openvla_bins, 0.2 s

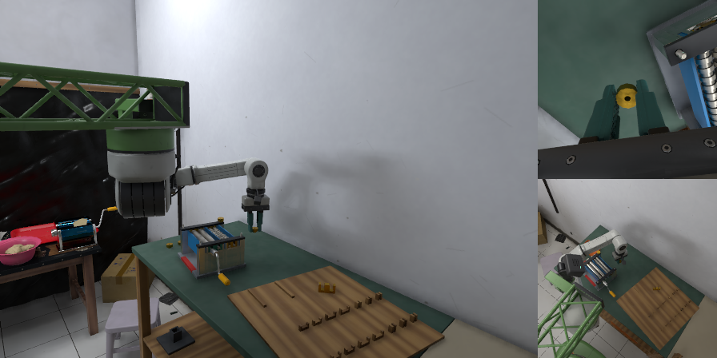R -53 183 1214, -4 98 21, -95 3 -30, 23. Base. Camera 569, 4 -98 -21

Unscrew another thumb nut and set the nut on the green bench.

139 144 145 124 203 145 0 128 128 128
